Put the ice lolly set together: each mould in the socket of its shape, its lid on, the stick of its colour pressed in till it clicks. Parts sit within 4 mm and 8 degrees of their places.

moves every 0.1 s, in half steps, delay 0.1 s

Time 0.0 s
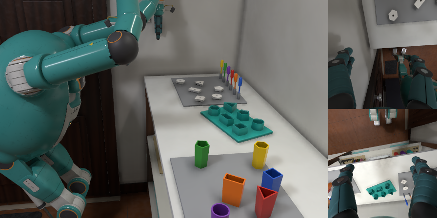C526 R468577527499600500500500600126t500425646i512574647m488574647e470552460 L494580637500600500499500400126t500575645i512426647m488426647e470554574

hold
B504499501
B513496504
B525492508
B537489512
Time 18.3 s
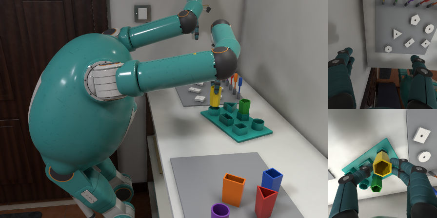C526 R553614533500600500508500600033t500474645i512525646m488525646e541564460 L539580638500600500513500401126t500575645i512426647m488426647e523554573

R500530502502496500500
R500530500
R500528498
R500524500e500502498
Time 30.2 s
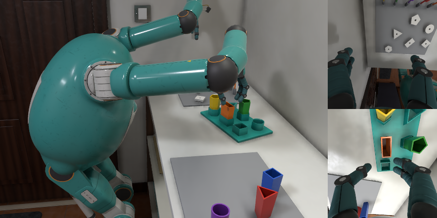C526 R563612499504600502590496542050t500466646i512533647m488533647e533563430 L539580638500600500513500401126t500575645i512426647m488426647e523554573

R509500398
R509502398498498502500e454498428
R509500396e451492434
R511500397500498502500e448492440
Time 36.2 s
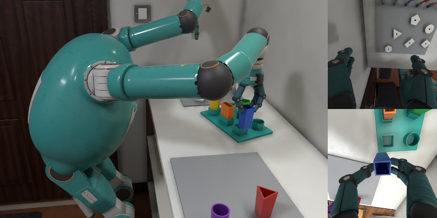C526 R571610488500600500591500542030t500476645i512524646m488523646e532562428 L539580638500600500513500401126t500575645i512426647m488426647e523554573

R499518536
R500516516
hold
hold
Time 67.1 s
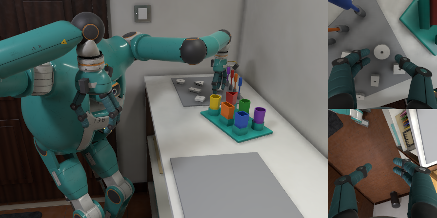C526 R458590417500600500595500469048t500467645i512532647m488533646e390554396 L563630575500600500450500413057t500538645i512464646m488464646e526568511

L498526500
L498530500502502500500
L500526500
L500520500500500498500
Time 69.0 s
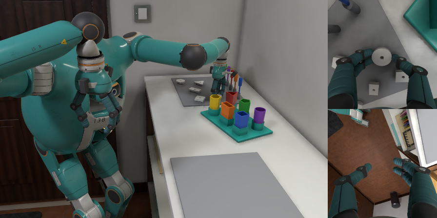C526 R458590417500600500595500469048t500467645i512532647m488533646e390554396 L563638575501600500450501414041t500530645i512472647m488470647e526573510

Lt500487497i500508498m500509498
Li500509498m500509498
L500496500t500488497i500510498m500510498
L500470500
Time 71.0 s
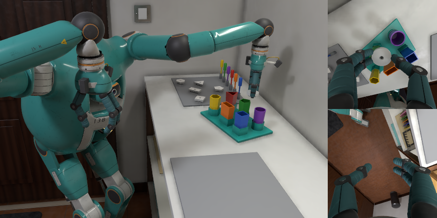C526 R458590417500600500595500469048t500467645i512532647m488533646e390554396 L587608511499600500471500404038t500527645i512472646m488472646e515562503

L516520460498496500500
L507516483498498500500
L503506496
hold
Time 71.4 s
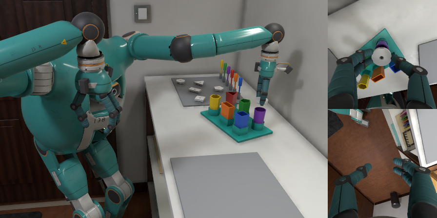C526 R458590417500600500595500469048t500467645i512532647m488533646e390554396 L590611503499600500474500403038t500527645i512472646m488472646e517564504

hold
hold
L500512500500500498500
L500524500502500498500
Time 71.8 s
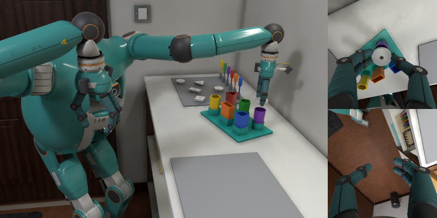C526 R458590417500600500595500469048t500467645i512532647m488533646e390554396 L590612503500600500474500403038t500527645i512472646m488472646e516564503

L500530498502500498500
L500530498
L500526500
L500520502
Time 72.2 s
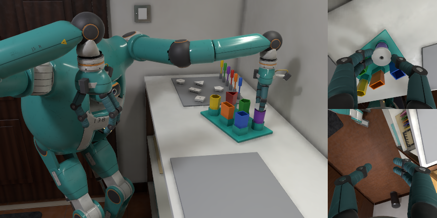C526 R458590417500600500595500469048t500467645i512532647m488533646e390554396 L590618503501600501474501403038t500527645i512472646m488472646e516568502

L500512500
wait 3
L500504500t500494499i500505499m500505499
L500502500t500500501i500501500m500501500
Lt500501500i500498500m500498500
L500502500t500502499i500497500m500497500
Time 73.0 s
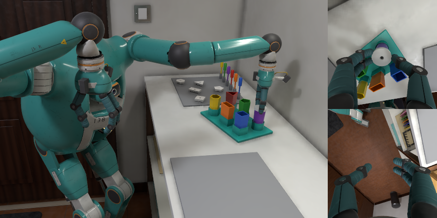C526 R458590417500600500595500469048t500467645i512532647m488533646e390554396 L590619503501600501474501403040t500529646i512472647m488471646e516569502

L500500500t500503499i500496500m500496500
L500492500t500504500i500496500m500496500
L499464504500496500500t500504500m500498500
L496442514500492500500
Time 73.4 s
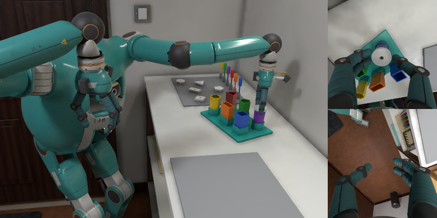C526 R458590417500600500595500469048t500467645i512532647m488533646e390554396 L590618503501600501474501403048t500532645i512468647m488467646e516568502

L489456549500482500500e494472501
L481488584500472500500e494486497
L480506596500466500500e498498498
L479510598500466500500
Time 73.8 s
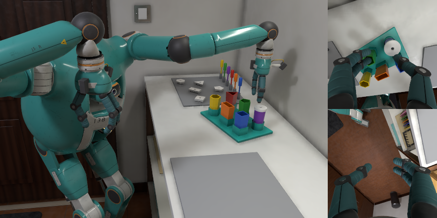C526 R458590417500600500595500469048t500467645i512532647m488533646e390554396 L588611516501600501490501400050t500534645i512467646m488467646e515564502

L477510600502466502500
L477508600502466502500
L479508602500466500500
L479508600500466500500e525498520
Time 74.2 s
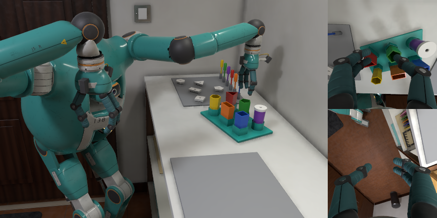C526 R458590417500600500595500469048t500467645i512532647m488533646e390554396 L583613538501600501517501401050t500534645i512467646m488467646e518565504

L479508600502466502500e529496524
L477508598500466502500e532498529
L477506600500466500500e537500536
L479508600500466500500e537500538
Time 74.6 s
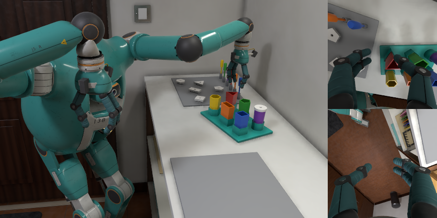C526 R458590417500600500595500469048t500467645i512532647m488533646e390554396 L578614560500600500542500409050t500534645i512467646m488467646e525564511

L479508600502466502500
L479508598502466502500
L479510598500466500500
L480516596500466500500
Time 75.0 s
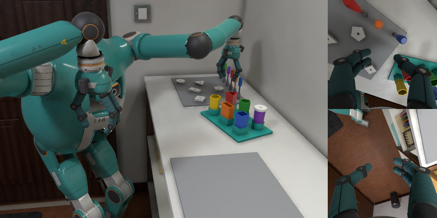C526 R458590417500600500595500469048t500467645i512532647m488533646e390554396 L573616582499600500564501423050t500534645i512467646m488467646e534565522

L482536582500468500500
L487556561500474500500e525526536
L493558535500486500500e515524520
L496544514
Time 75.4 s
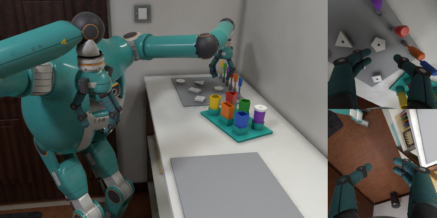C526 R458590417500600500595500469048t500467645i512532647m488533646e390554396 L570625598499600500579500439050t500534645i512467646m488467646e540570531

L499524504
L500508500
hold
hold
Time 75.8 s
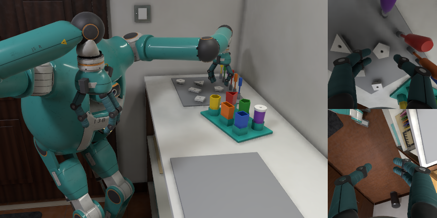C526 R458590417500600500595500469048t500467645i512532647m488533646e390554396 L570629599499600500579500439050t500534645i512467646m488467646e541572531

hold
L500516500500498500500
L502530500500498498500
L502534500
L500528500
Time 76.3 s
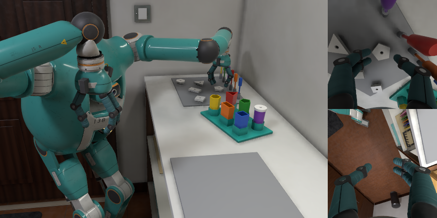C526 R458590417500600500595500469048t500467645i512532647m488533646e390554396 L570634599500600500580500439050t500534645i512467646m488467646e541574531

L500522500
L500516500
hold
L500504500
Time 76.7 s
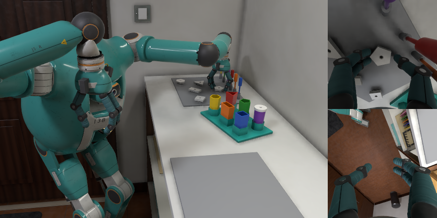C526 R458590417500600500595500469048t500467645i512532647m488533646e390554396 L570638599500600500579500439050t500534645i512467646m488467646e541577530

hold
L500500500
Lt500496500i500504500m500504500
Li500505500m500505500
Lt500496500i500505500
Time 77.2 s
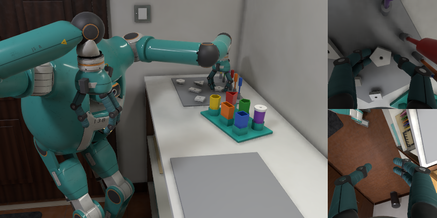C526 R458590417500600500595500469048t500467645i512532647m488533646e390554396 L570638599500600500580500439047t500533645i512468647m488469646e541577530

Lt500496500i500505500m500505500
Lt500496500i500505500m500505500
Lt500496500i500505500m500505500
L500496500t500500501i500501500m500500501
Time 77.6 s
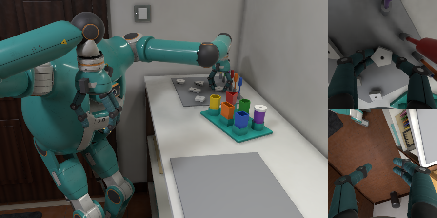C526 R458590417500600500595500469048t500467645i512532647m488533646e390554396 L570638599500600500579500439038t500529645i512474647m488473647e541577530

L500470500t500496499i500503499m500503499
L501442496t500490497i500506498m500506498
L503420480500504500500t500487496i500509498m500509497
L506414460500512500500e479448475
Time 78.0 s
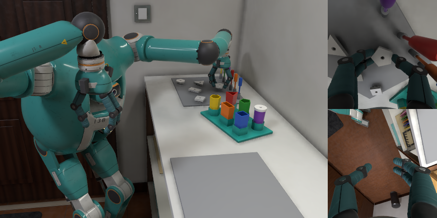C526 R458590417500600500595500469048t500467645i512532647m488533646e390554396 L570630598500600500579500439036t500528645i512475646m488474646e540571529

L510430433500522500500t500488497i500509498m500509498
L513454411500528500500
L515472399502530500500
L516482395500532502500
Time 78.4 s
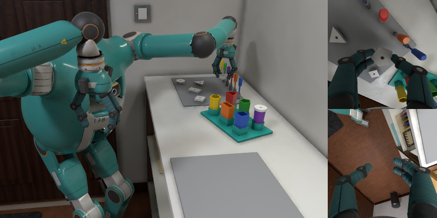C526 R458590417499600500595500469048t500467645i512532647m488533646e390554396 L573616582501600500568500426035t500527645i512475646m488475646e531565518

L516486395500532502500
L516486393500532500500e452492453
L516486393498530500500e452490456
L516486393498530500500e457496463
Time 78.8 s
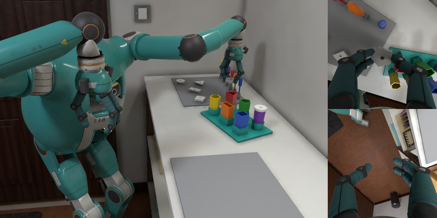C526 R458590417499600500595500469048t500467645i512532647m488533646e390554396 L576613559500600501548501412035t500527645i512475646m488475646e521564507

L518486395500530500500e462498470
L518486395500532500500e465496475
L516488395498530500500e471496479
L514490407498528500500e476500484
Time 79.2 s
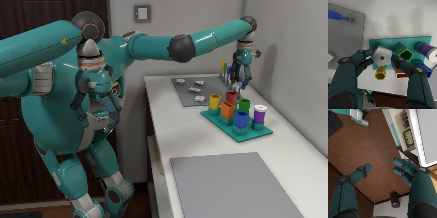C526 R458591417499600500595500469048t500467645i512532647m488533646e390554396 L579610536500600501526501403035t500527645i512475646m488475646e513564501

L510502431500522500500e483502489
L506518458500512500500
L503518480
L503506496498502500500
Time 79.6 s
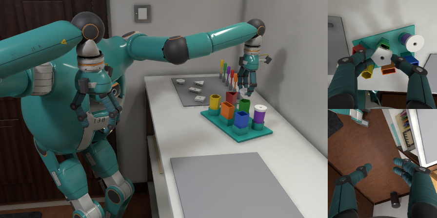C526 R458590417500600500595500469048t500467645i512532647m488533646e390554396 L581612522500600501513501401035t500527645i512475646m488475646e511565499

hold
L500500502
hold
hold
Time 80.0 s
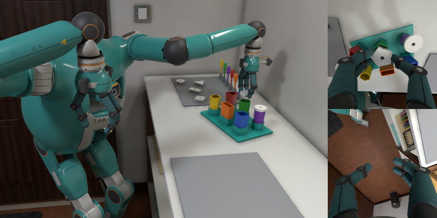C526 R458590417500600500595500469048t500467645i512532647m488533646e390554396 L581612522500600500512500401035t500527645i512475646m488475646e511565499

L500510502
L499520504
L499528504500500502500
L500528502
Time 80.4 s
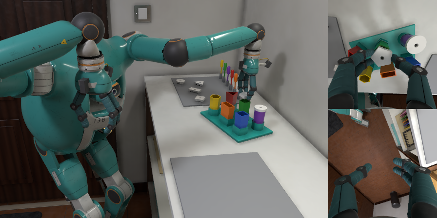C526 R458590417500600500595500469048t500467645i512532647m488533646e390554396 L581616523499600500512500401035t500527645i512475646m488475646e511567499

L500524500
L500518500
L500510500
hold
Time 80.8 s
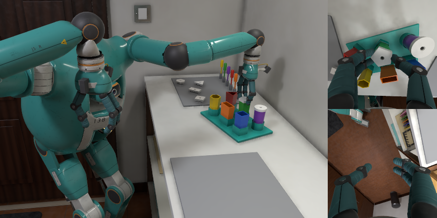C526 R458590417500600500595500469048t500467645i512532647m488533646e390554396 L581619523499600500512500401035t500527645i512475646m488475646e512569499

hold
Lt500494499i500505499m500505499
L500500500t500501500i500501500m500501500
Lt500501500i500498500m500498500
L500500500t500502500i500497500m500497500
L500498500t500503500i500496500m500496500
L500492500t500505500i500494500m500495500
L497464506500504500500t500504500i500496500
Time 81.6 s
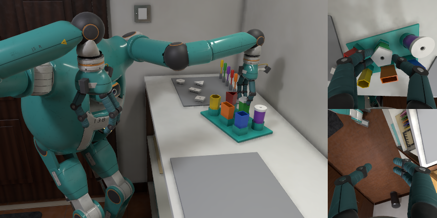C526 R458590417500600500595500469048t500467645i512532647m488533646e390554396 L581619523499600500512500401042t500531645i512471647m488471647e512569499

L492442515500506500500t500502500
L473460547500514500500e494470501
L454496576500522500500e490486497
L446516589500524500500e494498497
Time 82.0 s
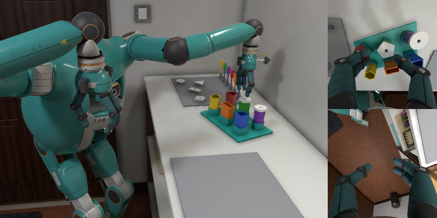C526 R458590417500600500595500469048t500467645i512532647m488533646e390554396 L577611530499600500504500400048t500533645i512468647m488468647e510564499

L446518593500524500500e500500500
L446522591500526500500e509502505
L448520589502526500500e515498510
L448518591502526500500e520490515
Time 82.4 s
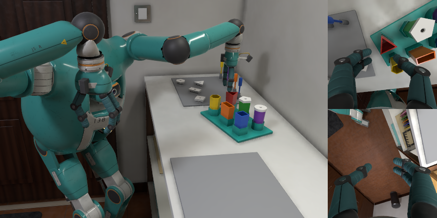C526 R458590417500600500595500469048t500467645i512532647m488533646e390554396 L565615550500600499486499401048t500533645i512468647m488468647e512564500

L446516591502526502500
L446516591502524502500
L448516591500524500500
L446518591500526500500
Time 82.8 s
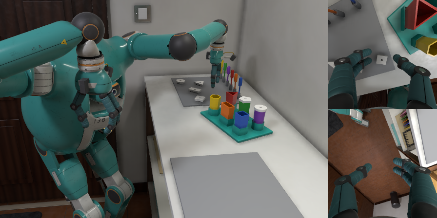C526 R458590417500600500595500469048t500467645i512532647m488533646e390554396 L554619570500600500468500405048t500533645i512468647m488468647e519561506

L446518591502526500500
L451522586502526500500
L456528576502524500500
L471536548500516500500e533502539
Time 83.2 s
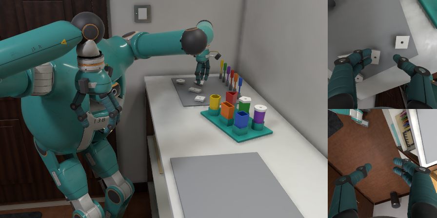C526 R458590417500600500595500469048t500467645i512532647m488533646e390554396 L542623590500600500450500413048t500533645i512468647m488468647e530560518

L486540524
L497526508502502500500
hold
hold
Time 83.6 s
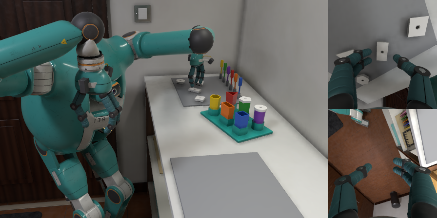C526 R458590417500600500595500469048t500467645i512532647m488533646e390554396 L540630595500600500446500416048t500533645i512468647m488468647e533562521

hold
hold
L500514500
L498528500500502500500
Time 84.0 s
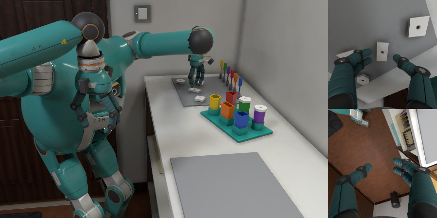C526 R458590417500600500595500469048t500467645i512532647m488533646e390554396 L540631595500600500446500416048t500533645i512468647m488468647e533562521

L498532500
L500526500
L500520500
L500516500
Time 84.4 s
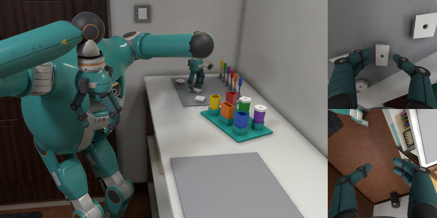C526 R458590417500600500595500469048t500467645i512532647m488533646e390554396 L539637595500600500445500417048t500533645i512468647m488468647e534566521

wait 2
L500500500
hold
Lt500496500i500504500m500504500
Lt500495500i500505500m500505500
Li500505500m500505500
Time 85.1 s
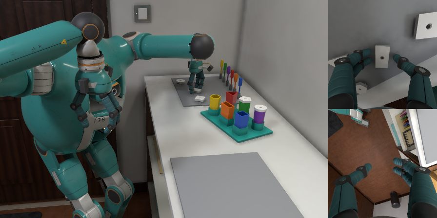C526 R458590417500600500595500469048t500467645i512532647m488533646e390554396 L539638595500600500445500417045t500531645i512470647m488470647e534567521

Lt500495500i500505500m500505500
Lt500495500i500505500m500505500
Lt500495500i500505500m500505500
Lt500495500i500505500m500505500
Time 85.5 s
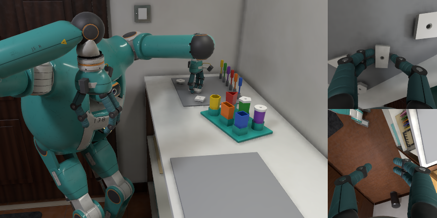C526 R458590417500600500595500469048t500467645i512532647m488533646e390554396 L539638595500600500445500417032t500525645i512476647m488476647e534567521

Lt500495500i500505500m500505500
Lt500501500i500505500m500505500
Lt500497499i500503499m500503499
Lt500491497i500506498m500505498
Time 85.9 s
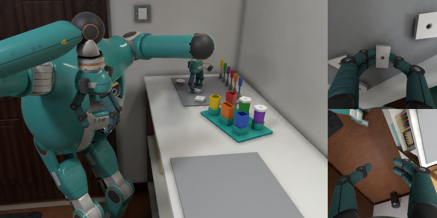C526 R458590417500600500595500469048t500467645i512532647m488533646e390554396 L539638595500600500445500417027t500524646i512480647m488480647e534567521

Lt500486495i500507497m500507497
L500496500
L500470498t500488496i500509497m500509497
L501440490498502500500
